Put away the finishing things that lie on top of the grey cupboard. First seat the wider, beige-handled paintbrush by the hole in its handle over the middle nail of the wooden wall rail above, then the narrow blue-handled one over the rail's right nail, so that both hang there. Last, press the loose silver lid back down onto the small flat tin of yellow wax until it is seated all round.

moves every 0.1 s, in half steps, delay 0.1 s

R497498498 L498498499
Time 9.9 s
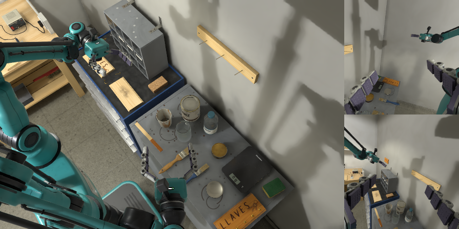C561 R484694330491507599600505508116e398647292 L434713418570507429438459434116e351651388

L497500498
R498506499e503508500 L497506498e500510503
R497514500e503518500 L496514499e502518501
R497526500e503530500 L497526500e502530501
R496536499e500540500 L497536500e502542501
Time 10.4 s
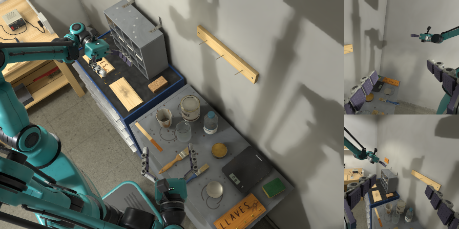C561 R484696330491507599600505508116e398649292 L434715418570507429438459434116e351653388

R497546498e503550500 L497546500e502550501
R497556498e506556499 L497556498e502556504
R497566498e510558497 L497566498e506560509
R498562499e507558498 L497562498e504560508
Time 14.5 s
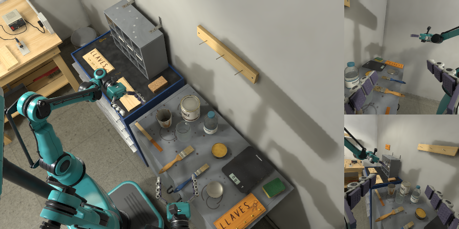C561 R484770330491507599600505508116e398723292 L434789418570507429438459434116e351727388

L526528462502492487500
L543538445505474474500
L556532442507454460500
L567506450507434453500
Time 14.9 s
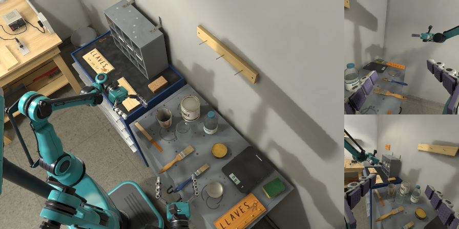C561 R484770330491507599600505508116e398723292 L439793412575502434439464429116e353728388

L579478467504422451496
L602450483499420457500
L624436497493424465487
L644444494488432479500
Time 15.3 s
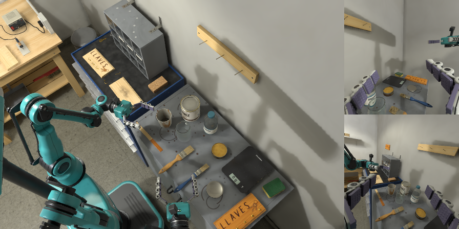C561 R484770330492507599600505508116e398723292 L453790407593482467463479409109e356727382

L652466483485440494489
L642508456480446510500
L622548429478450526490
L579590407478456543500
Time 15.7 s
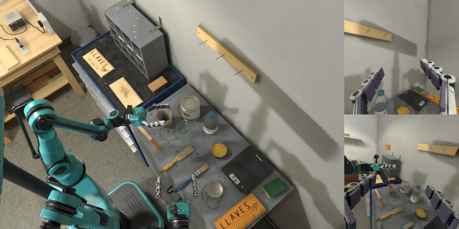C561 R484771330491507599600505508116e398723292 L476786404597476499493473404089e362727374

L536620397481462556492
L490638403485468561500
L458646412490472564493
L435650423493476570500
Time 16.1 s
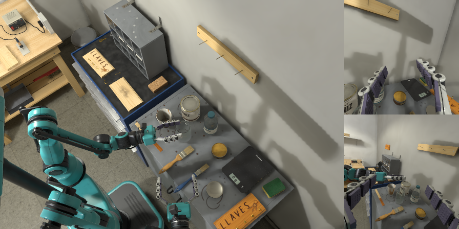C561 R484771330491507599600505508116e398723292 L483804391598503521521465409072e363726366

L425654430494478575492
L424654449496478584500
L430654463495476591490
L450650473496478594500
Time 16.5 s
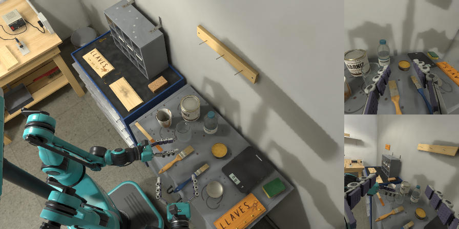C561 R484770330491507599600505508116e398723292 L473828381586540533545475414056e362726361

L471642481494480590500
L493630490493486570500
L507616498496490546500
L512594504497494525500
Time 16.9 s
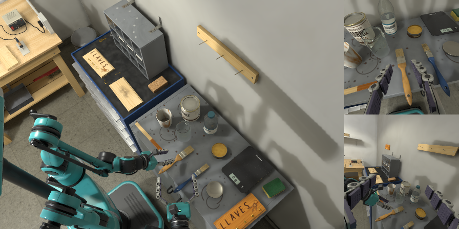C561 R485771330492507599600505508116e398723292 L469850378557572540560496420049e374731359

L512572507
L508544506
hold
hold
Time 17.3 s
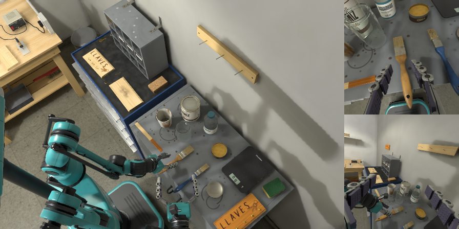C561 R485771330492507599600505508116e398723292 L471861379551576540562500421049e384736359

hold
hold
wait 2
L496496502
L494494501
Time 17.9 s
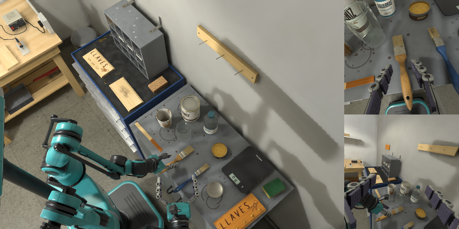C561 R484771330491507599600505508116e398723292 L471862379551576540562500421049e385736359

hold
hold
hold
hold
L502512504
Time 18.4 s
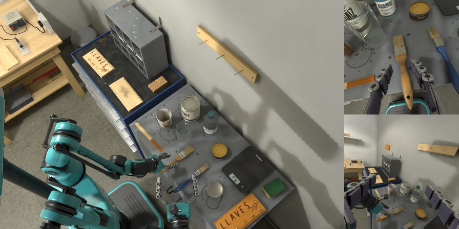C561 R484771330491507599600505508116e398723292 L471862379551576540562500421049e384736359

L507526508
L510536510
L511534508499500502500
L508526506
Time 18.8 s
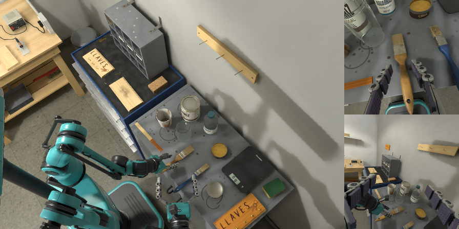C561 R485771330492507599600505508116e398723292 L472866380551576540562500421049e390739359

L505516504
hold
hold
hold
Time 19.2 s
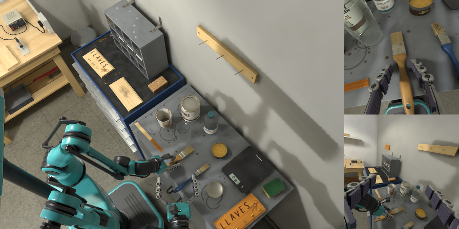C561 R484771330491507599600505508116e398723292 L473869381550577540562500421049e392741359

L497498500500500500460
L497496500500500500460
L497496500500500500460
L497496500500500500460
L497498500501500498475
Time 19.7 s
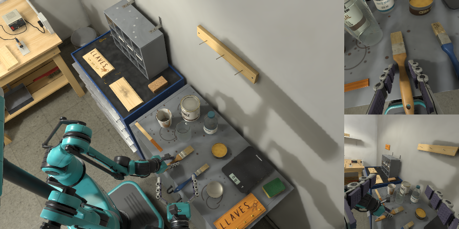C561 R484771330491507599600505508116e398723292 L473869381550577540562500421016e392741359

hold
hold
hold
hold
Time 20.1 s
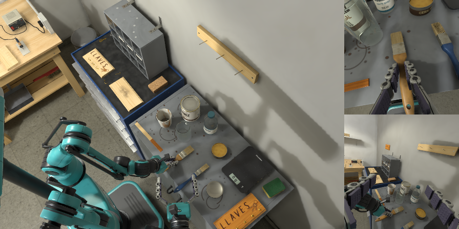C561 R484771330491507599600505508116e398723292 L473869381550577540562500421015e392741359

hold
R497492500 L497494500
R497482500e504484498 L497482500e502486501
R497464500e504468498 L497464500e502468501
R496446499e503452500 L497446500e499450502
R496432499e497444500 L497430500e492438501
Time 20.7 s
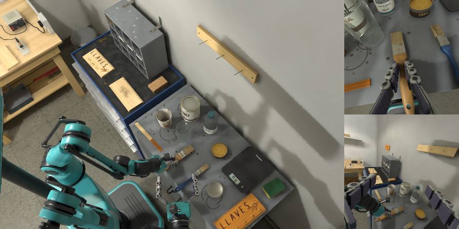C561 R485766330491507599600505508116e398719292 L473865381550577540562500421015e392737359

R496428499e497442500 L497428500e492436501
R496430502e499442502 L497430500e493436502
R496434502e503442500 L497436500e499440502
R497438500e504440498 L497438500e502442501
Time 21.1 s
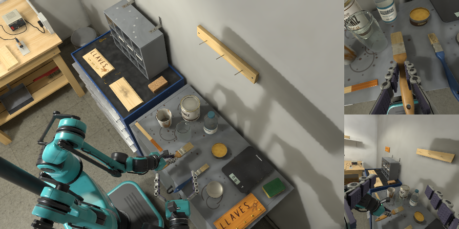C561 R484756330491507599600505508116e397710292 L473854381550577540562500421015e391727359

R497438500e506440499 L497438500e502442501
R496442499e507440498 L497440500e504444501
R496450499e510442497 L497450500e513450499
R494466501 L497466500
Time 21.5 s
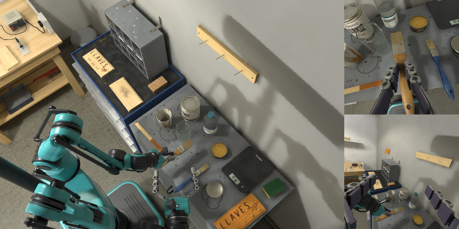C561 R484747330491507599600505508116e397701292 L473846381550577540562500421015e391718359

hold
R497492500
hold
hold
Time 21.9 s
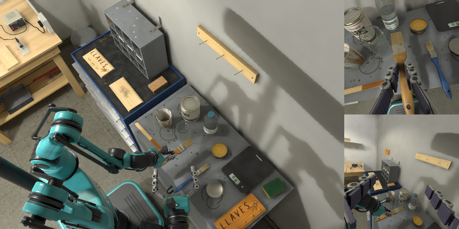C561 R485746330491507599600505508116e398698292 L473844381550577540562500421015e392716359

L497496500
hold
L497496500
L499480502501500498500
L501458506504502498500
L507424510514508491500
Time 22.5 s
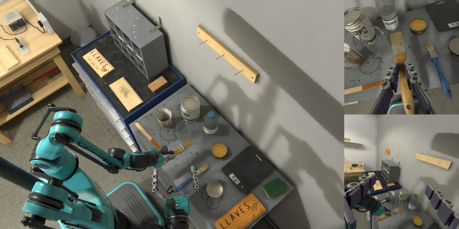C561 R485746330491507599600505508116e398698292 L473843381550576540562500421015e390715359

L514394515529514481500
L524366518546522472500
L534346518560530462500
L541336518572536459500
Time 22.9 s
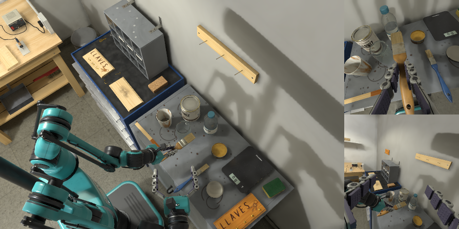C561 R484745330491507599600505508116e398698292 L476827383560565547556508418015e381709359

L547332517581540458500
L549332518586540461500
L546334519588538465500
L539344524592536473500
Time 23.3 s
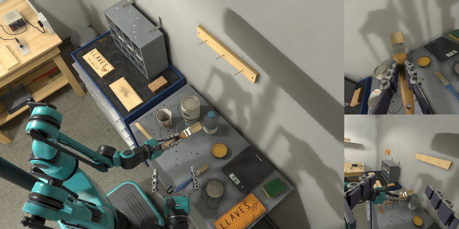C561 R485745330491507599600505508116e398698292 L484802387580530552543533416015e376706359

L530358527594534480500
L515382531596530491500
L502410534596528501500
L487442538595524513500
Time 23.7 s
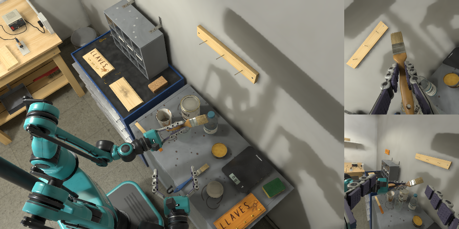C561 R485745330491507599600505508116e398698292 L489781391590499544533567434015e374705364

L474470538594522524500
L466496539591518535500
L461512543587514544500
L464516546585514550500
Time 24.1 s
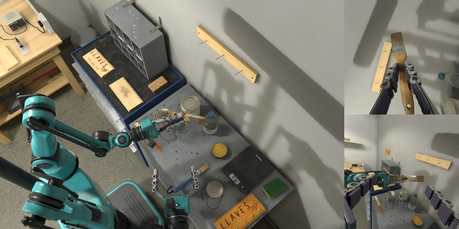C561 R485745330491507599600505508116e398698292 L486776397595493530516595472015e369704369

L467514548584516552500
L476504552581518555500
L484494555577520557500
L497482558574520562500
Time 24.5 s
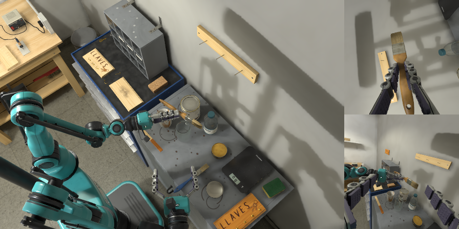C561 R485745330491507599600505508116e398698292 L482778404597509521487598516015e356700369

L507474558570518567500
L514468558565518570500
L520466557564516572500
L524464558563516573500
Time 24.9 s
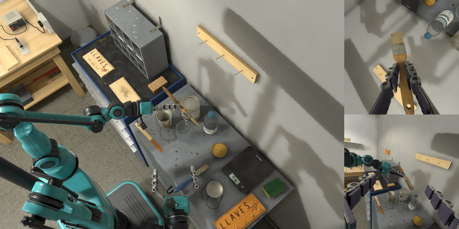C561 R484745330491507599600505508116e398698292 L483776411592533519462579549015e346698366

L531462560563514573500
L542458568563512573500
L555454578563508573500
L570450587553504559500
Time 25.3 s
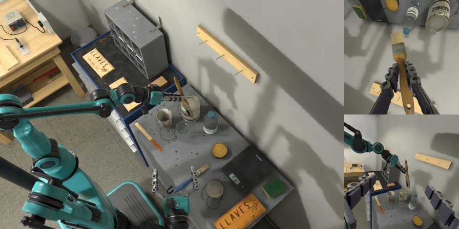C561 R484745330491507599600505508116e398698292 L489770422572563529442532575015e351699368

L585450590539500541500
L587456584523498522500
L581464575
R494496501 L568474560
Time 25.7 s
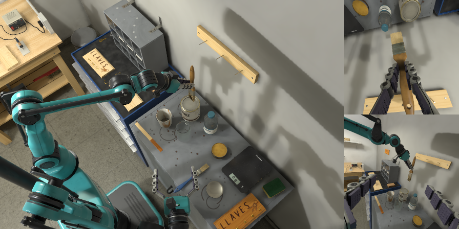C561 R485746330492507599600505508116e398698292 L502763436556572542438502579015e368704374

L553480546
L534488528
hold
L506494505
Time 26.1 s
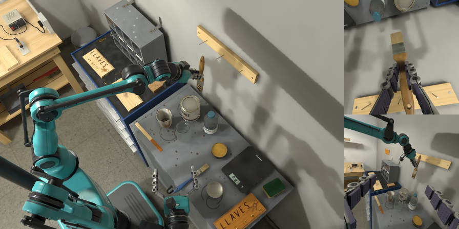C561 R485745330492507599600505508116e398698292 L510760443555571543438500579015e375707377

hold
hold
hold
L508496496
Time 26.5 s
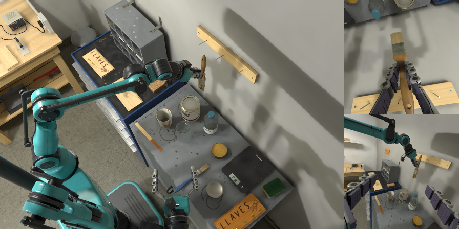C561 R485745330491507599600505508116e398698292 L511760443556571543438501579015e375707377

L519496491
L532494487
L539494484
L540494490
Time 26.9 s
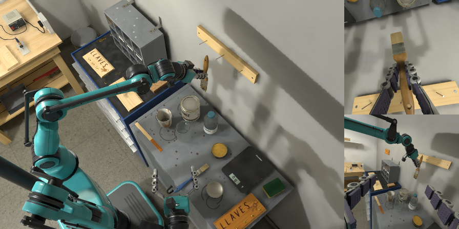C561 R485745330491507599600505508116e398698292 L515760441556571543438501579015e379709378

L535496496
L528498503
L522500507
L517498507
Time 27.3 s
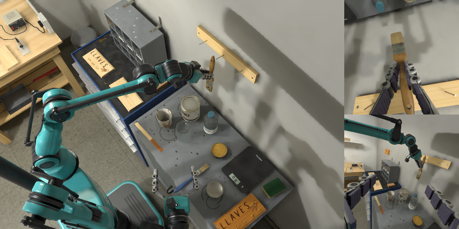C561 R485745330491507599600505508116e398698292 L521760441556571543438501579015e384712379

L513498509
L510498510
L509500512
L509500512
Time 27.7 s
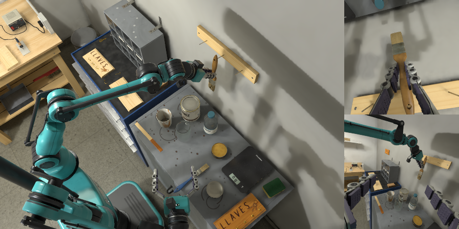C561 R485745330491507599600505508116e398698292 L523760443556571543438501579015e386714380

L511500513
L514500515
L517500517
L520502520
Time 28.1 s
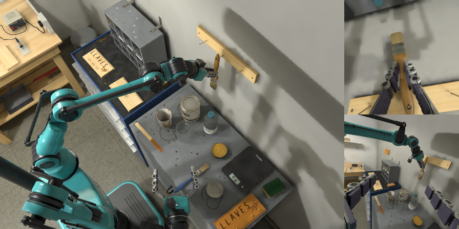C561 R485745330492507599600505508116e398698292 L526761445556571543438501579015e389716381

L522502521
L520502520
L518500516
L513500512
